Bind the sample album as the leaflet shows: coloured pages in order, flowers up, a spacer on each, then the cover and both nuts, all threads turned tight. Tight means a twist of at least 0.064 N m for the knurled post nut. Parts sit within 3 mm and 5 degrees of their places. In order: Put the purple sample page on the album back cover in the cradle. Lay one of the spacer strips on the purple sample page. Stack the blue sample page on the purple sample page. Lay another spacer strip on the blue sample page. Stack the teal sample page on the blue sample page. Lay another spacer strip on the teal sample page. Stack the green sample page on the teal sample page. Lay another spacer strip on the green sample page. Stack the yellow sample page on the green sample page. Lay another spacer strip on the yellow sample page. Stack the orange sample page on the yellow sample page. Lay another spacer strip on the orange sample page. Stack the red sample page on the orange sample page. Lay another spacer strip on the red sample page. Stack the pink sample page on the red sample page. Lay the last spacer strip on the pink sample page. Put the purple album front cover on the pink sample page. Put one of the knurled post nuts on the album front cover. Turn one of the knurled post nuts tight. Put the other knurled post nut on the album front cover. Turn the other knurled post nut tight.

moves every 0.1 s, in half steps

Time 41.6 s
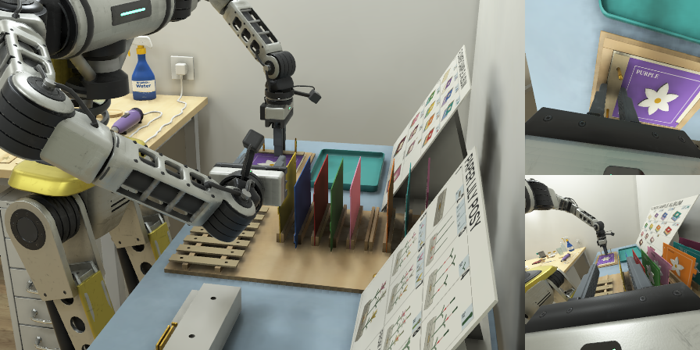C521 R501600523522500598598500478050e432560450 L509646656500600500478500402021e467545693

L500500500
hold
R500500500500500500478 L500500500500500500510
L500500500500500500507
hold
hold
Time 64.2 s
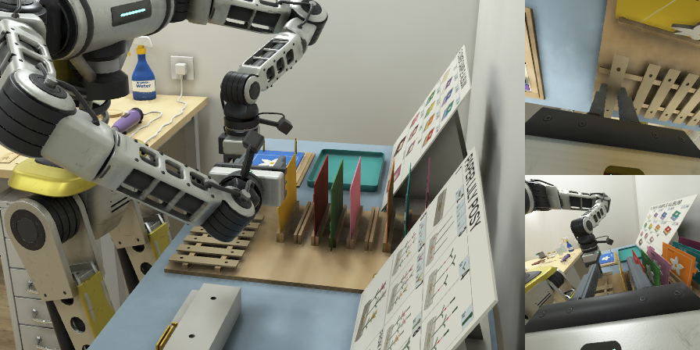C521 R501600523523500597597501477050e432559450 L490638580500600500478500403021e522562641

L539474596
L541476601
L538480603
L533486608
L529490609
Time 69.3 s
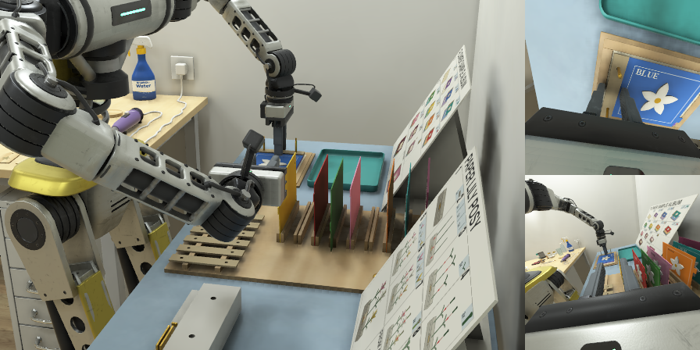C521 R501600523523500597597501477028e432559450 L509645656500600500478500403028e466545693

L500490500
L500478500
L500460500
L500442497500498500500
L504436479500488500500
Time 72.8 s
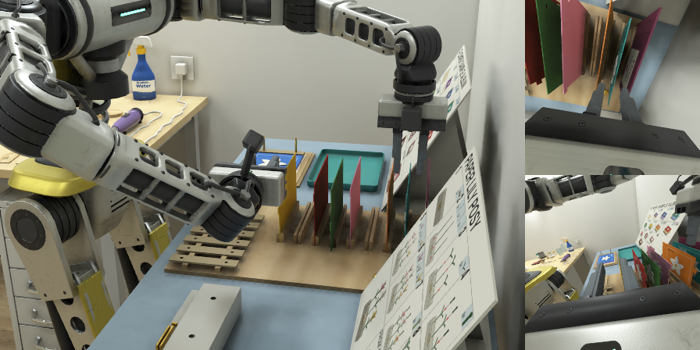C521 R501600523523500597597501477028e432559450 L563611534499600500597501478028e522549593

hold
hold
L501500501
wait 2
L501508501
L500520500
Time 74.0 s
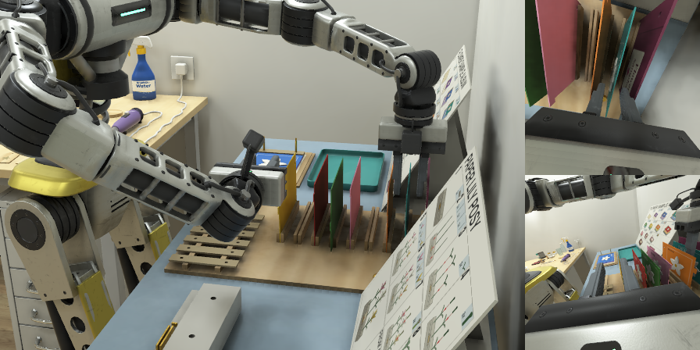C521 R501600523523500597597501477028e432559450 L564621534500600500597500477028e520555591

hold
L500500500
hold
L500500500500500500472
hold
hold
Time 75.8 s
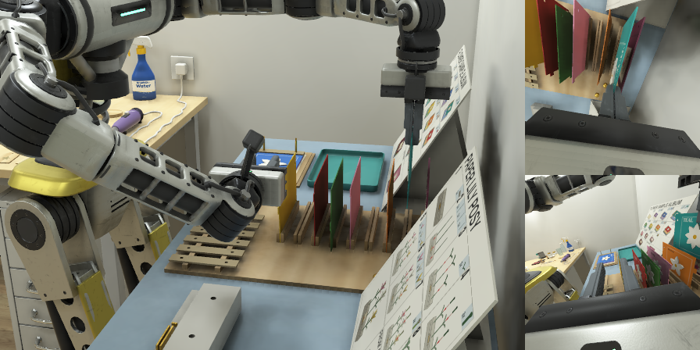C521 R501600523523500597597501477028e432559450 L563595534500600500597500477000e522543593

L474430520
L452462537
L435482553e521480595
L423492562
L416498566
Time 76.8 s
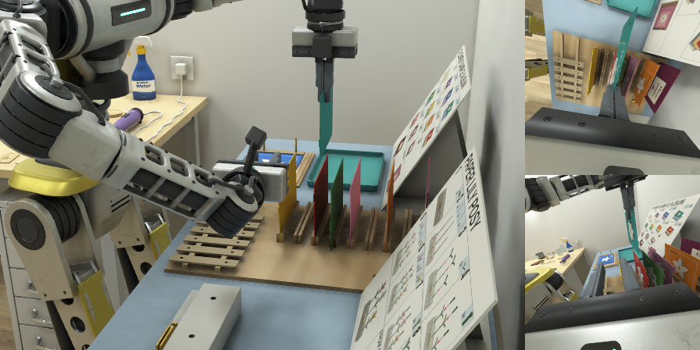C521 R502600528523500597597501477028e434559451 L526586564501600500598499478000e525535634

R519500579 L425500558
R522500596e548518529 L438500548e486494545
R524500606499500499500e555520536 L455500534
R525500608e555526541 L469502522
R524500598e549526541 L484502513
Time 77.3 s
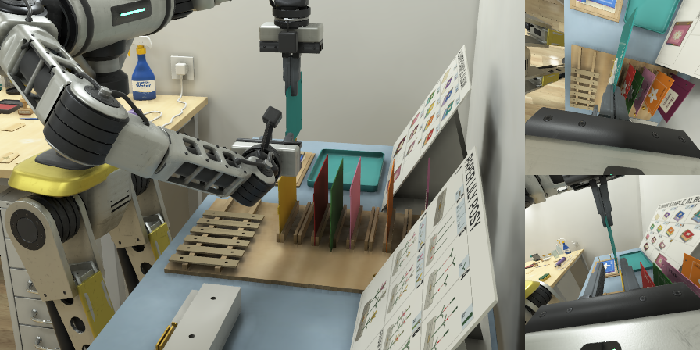C521 R508600555522500598598500478028e446565459 L513587574500600500598500478000e522535645

R519500582e541522538 L494500506
R514500559e530516530
R510500538e517512520
R504500518e507508510
R501500507e504500504
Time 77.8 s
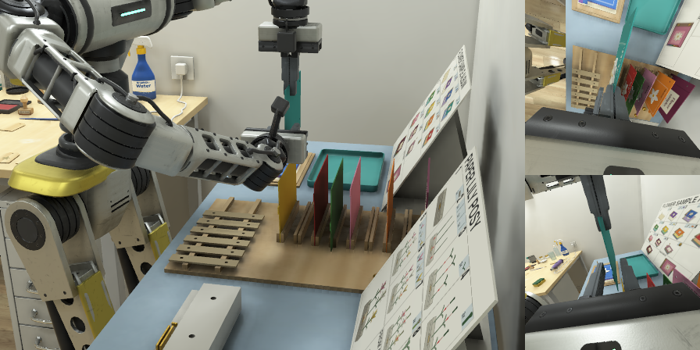C521 R511600567522500597597500478028e453569466 L513586574500600500598500478000e522535645

hold
hold
R500500500500500500472
hold
hold
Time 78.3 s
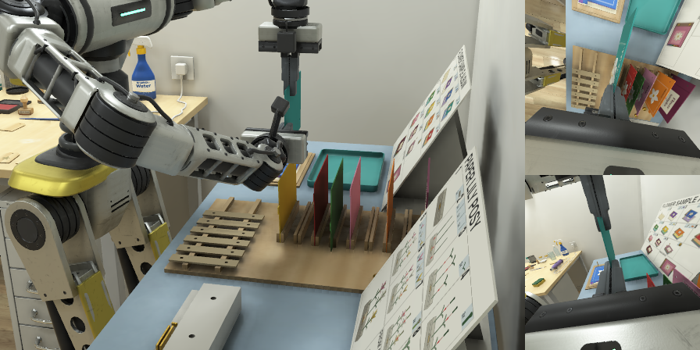C521 R511600567523500597597500477001e454569466 L513586574500600500598500478000e522535645

hold
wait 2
L500500500500500500540
L500500500500500500540
L500500500500500500540
L500500500500500500537
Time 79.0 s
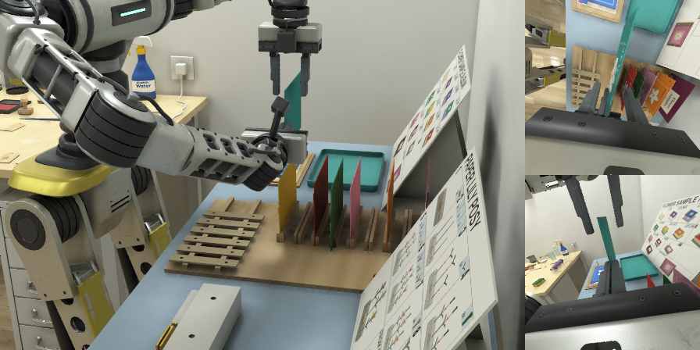C521 R511600567522500597597500478001e454569466 L513586574500600500597500478057e522535645

hold
hold
R499500501 L500498500
R496500507501500504500 L500490503
R493500516503500508500 L503480508
R484500530503502514500 L503468523500506500500
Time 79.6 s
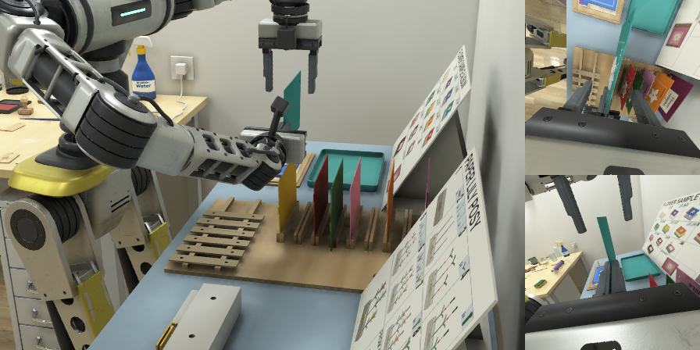C521 R510600568523500597597503477001e454569467 L513584575500600500597500478070e521534646

R477500545503502523500 L504466538500514500500
R470502561504502530500 L503484554500524500500
R466502571504502533500 L503504565500532500500
R463502573504504535500 L502516571500538500500
R463500573505504537500 L502518571500538500500
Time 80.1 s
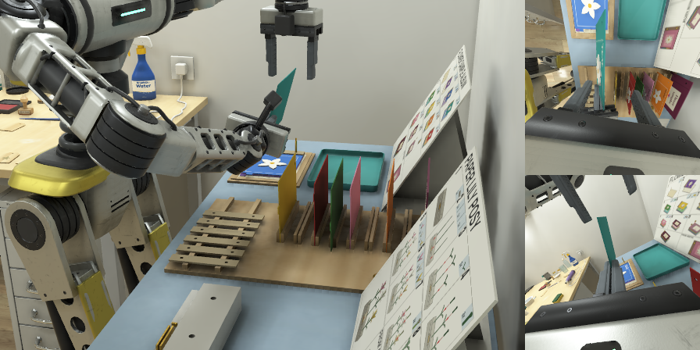C521 R503601584524503597592529476001e456575471 L514582589500600500589500455070e514536661

R464502572505504537500 L502518571500538500500
R470506569505504537500 L502518571500538500500
R477510562505502537500 L502518571501538501500
R481514555505502537500 L502518571503538500500
R488516548505504537500 L502518571501538499500
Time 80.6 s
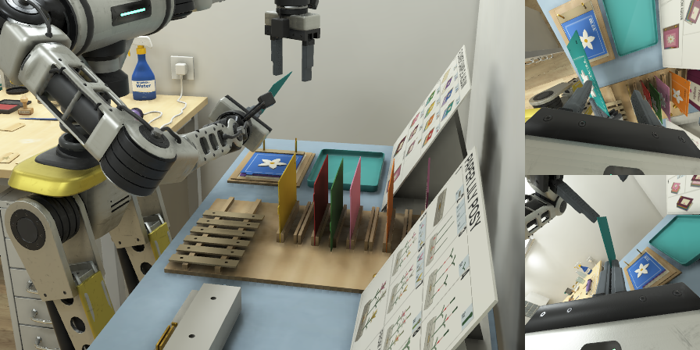C521 R495603602525507597576560476001e457585482 L515587608500600500569500427070e499542678

R493518544505504537500 L501518572500538500500
R497522540505504537500 L501518572501538501500
R501526538505504537500 L502520571501538501500
R504526535505502537500 L500524568500538500500
R506528531504502535500e511500520 L495528569500538500500e426516528
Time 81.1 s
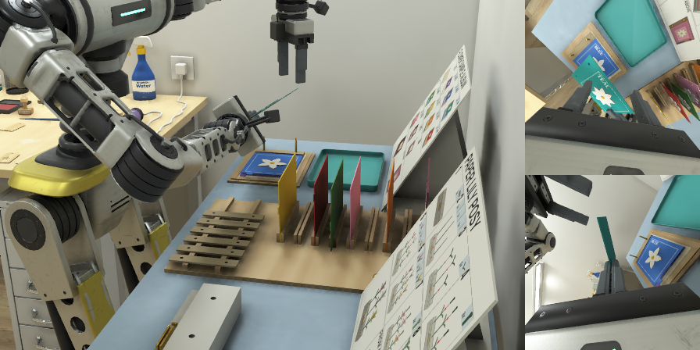C521 R495609613525511596550584478001e459591492 L515592627500600500539500408070e479545689

R507528530504504535500 L493534569501538499500e424520522
R507530530505504537500 L491540568501538499500e425512518
R507530530505504537500 L486548568500538500500e421504514
R508528528505504537500 L483556568501538501500e424504511
R508528528504502535500 L480560565500538500500
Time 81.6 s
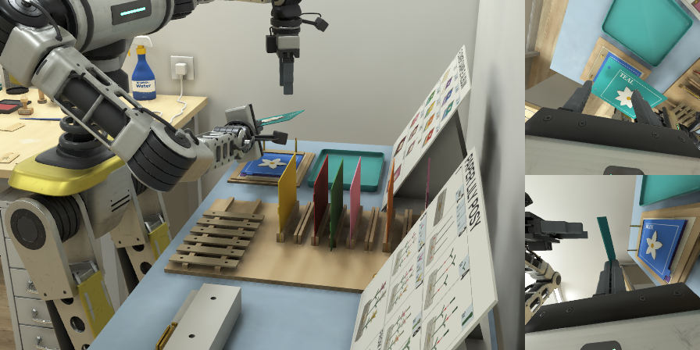C521 R497616621524514596518596481001e463590501 L512604645500600500506500400070e459548694

R510530527503502534500 L477562562500536500500
R506536523503502528500 L479554555501532499500
R503542517503502520500 L483544545501526499500
R501536507501502510500e510496524 L490528530500516500500
R501524501e507498513 L494516517500510500500
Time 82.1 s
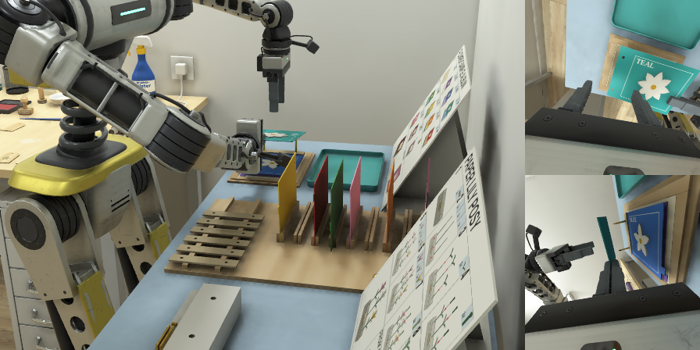C521 R498626626522517596496599484001e468587510 L507617658500600500480500402070e446547694

R501512499e501500504 L496508507
Re499500501
hold
hold
hold
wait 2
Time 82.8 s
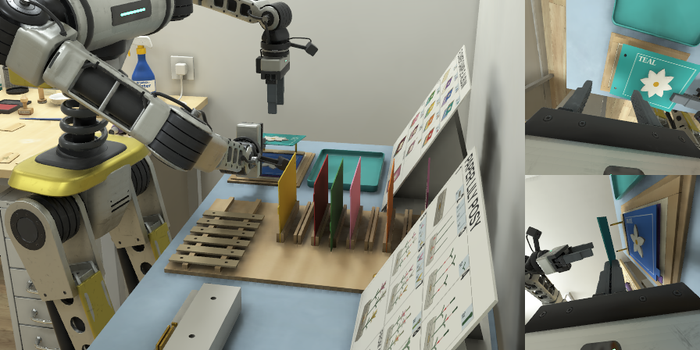C521 R498627626522517596496599483001e468587511 L507618659500600500478500402070e445547694

R500504503500498500500
R499510504
R499512504
R499512501501500501500
R500514500
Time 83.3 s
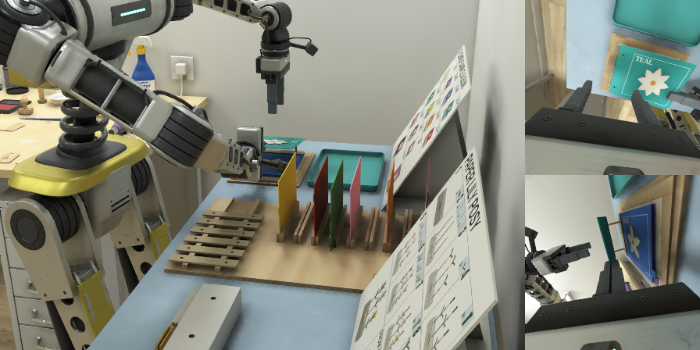C521 R498630627521517596496599484001e468586513 L507618659500600500478500402070e445547694

R500514500
R501508499
R504506499497500500500
R500504500
R496504501
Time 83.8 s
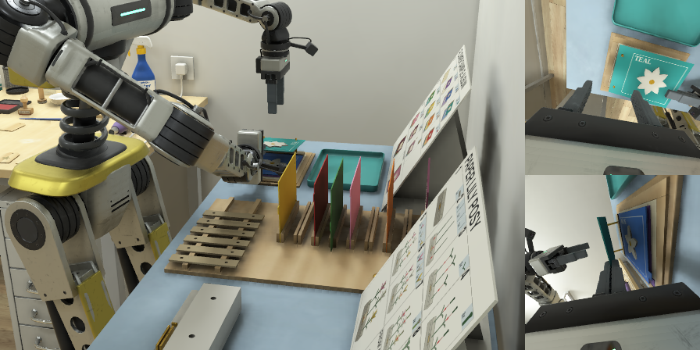C521 R498631627521517596496599484001e468586514 L507618659500600500478500402070e445547694

R497504503
R503500503497500500500
R503502500496500501500
R500504500
hold
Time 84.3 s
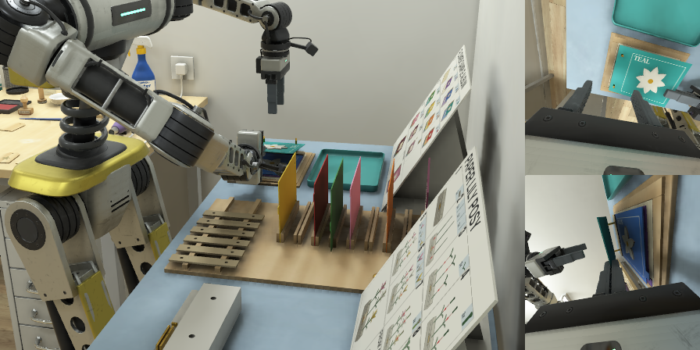C521 R498632627521519596496598481001e468586514 L507618659500600500478500402070e445547694

R500500500
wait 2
R500502500497500500500
R500504500494500500500
R501506501492500503500
R501510501490500504500
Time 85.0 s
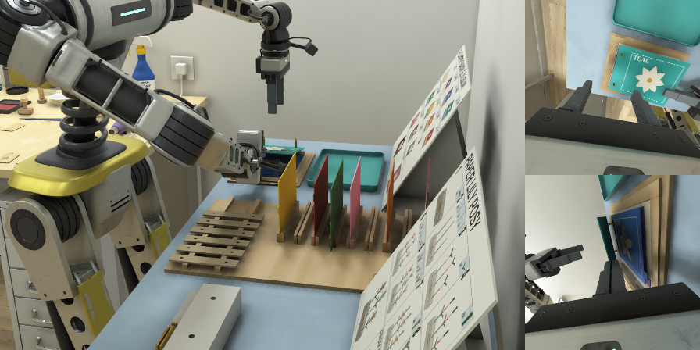C521 R498633627521524595494597477001e468586514 L507618659500600500478500402070e445547694

R500508503492500503500
R500506503494500500500
hold
R500502500
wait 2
R500500500499500501540 L500500500500500500460
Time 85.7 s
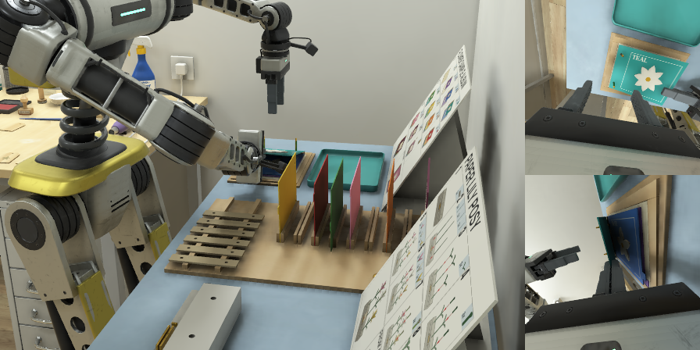C521 R498634628520527594494596474001e469586514 L507618659500600500478500402070e445547694

R500500500499500501540 L500500500500500500460
R500500500500500500540 L500500500500500500460
R500500500500500500516
hold
hold
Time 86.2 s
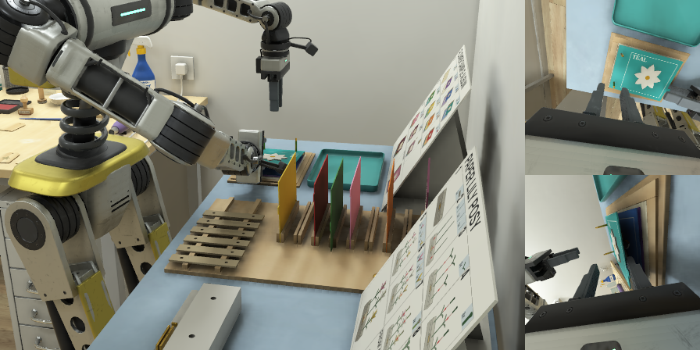C521 R498634628520527594494596473050e469586514 L507618659500600500478500402029e445547694

R499500496
R494498486
R487496470
R476492453
R473472450
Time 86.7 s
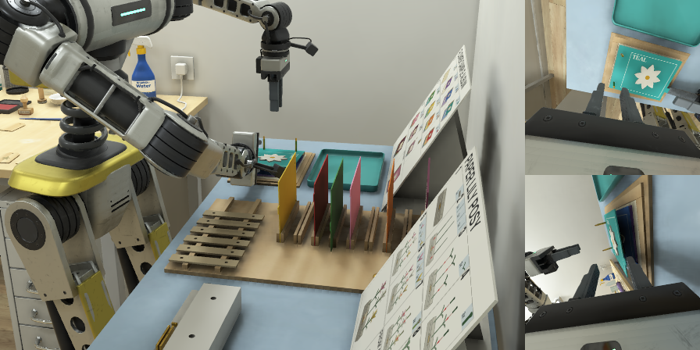C521 R494633620521528594493596473050e466588507 L507618659500600500478500402029e445547694

R472440463500498497500
R476420467499498487500 L500500494
R483422460499496473500 L500504486
R492436452499496465500e471504445 L502508467
R496450453499494462500e480490449 L503512449
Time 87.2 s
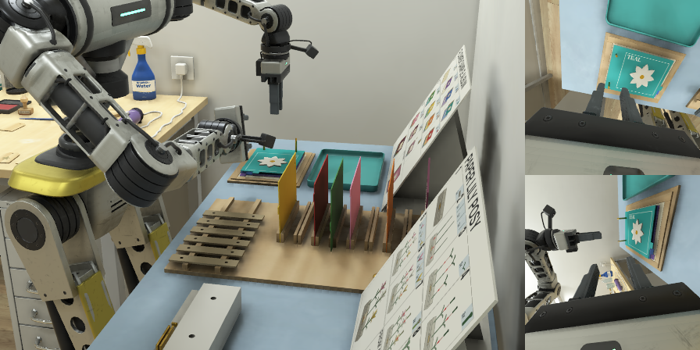C521 R490615609524525594514595472050e456592490 L507619654500600500478500402029e448547694

R496458453497494463500 L505516428
R497458455497494460500 L505522408
R496462453497494460500 L502524397
R497462452499494462500 L498524393
R499464448497494463500 L492522392
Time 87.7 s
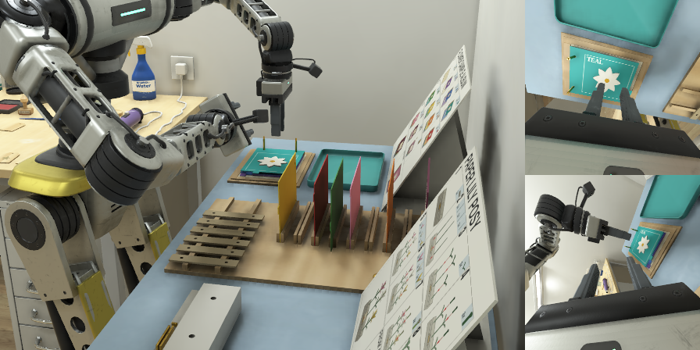C521 R489604596526518595548583471050e453586477 L507625629500600500478500403029e473547691

R502466442496494462500 L484522395
R505472436497494460500 L475520395
R506478429499494462500 L469518395e622510416
R510484419499494462500 L465516397e616510396
R516492405497496463500 L464516398
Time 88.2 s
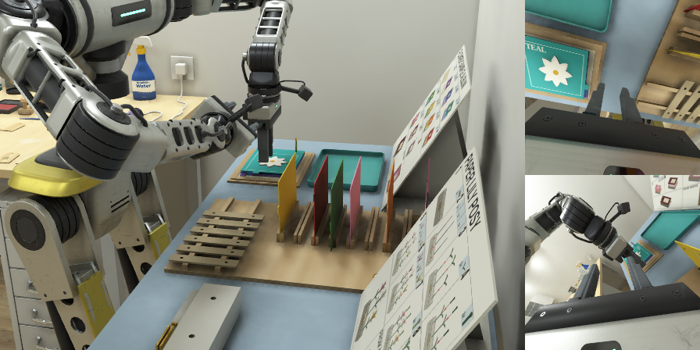C521 R491598577527511596575560472050e448571463 L500630601500600501478501403029e506549671

R520500395496496462500 L462516397
R520504393496494462500 L462518397
R522504391497494463500e466456469 L462518397
R523506390497494463500 L462518399
R523506390499494462500 L465514408e523528384
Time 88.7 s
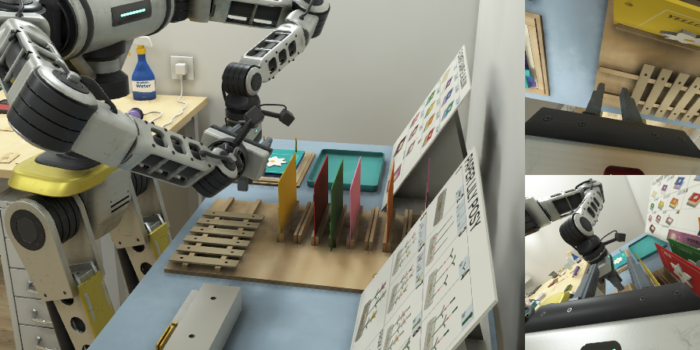C521 R496599547526505597592529474050e438558453 L489635574500600501478501402029e524558637

R522506391499494462500 L469512421e512522404
R520506401497496466500 L476510442e503516429
R519504417496496470500 L486508463
R513504436497496477500 L492504480
R509502458500498486500
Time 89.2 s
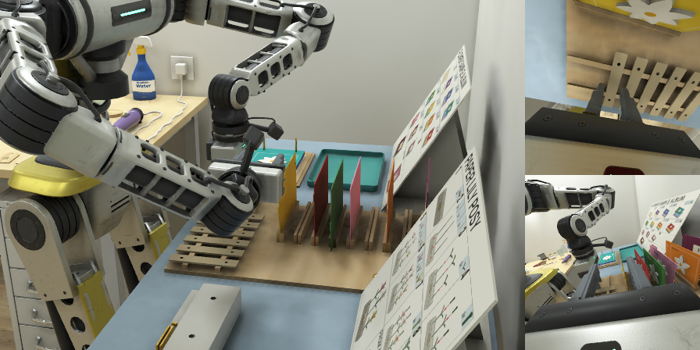C521 R500600524523501597597502477050e433558450 L485637563500600501478500402029e525562619

R504502479500500492500
R501500493
hold
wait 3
L501506499
L501516499
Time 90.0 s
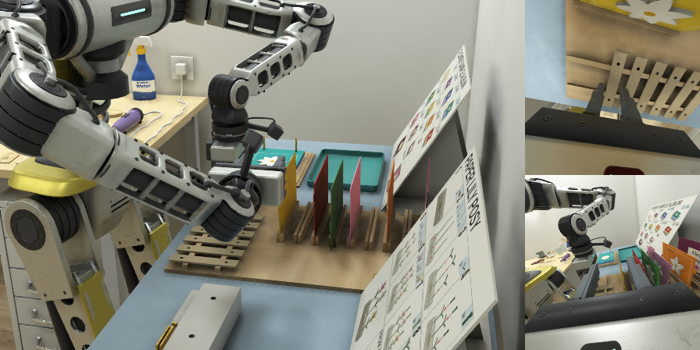C521 R501600523523500597597500477050e432558450 L485637563500600500478500402029e525563619

L501528499
L500534500
L500530500
L501520499
L500510500
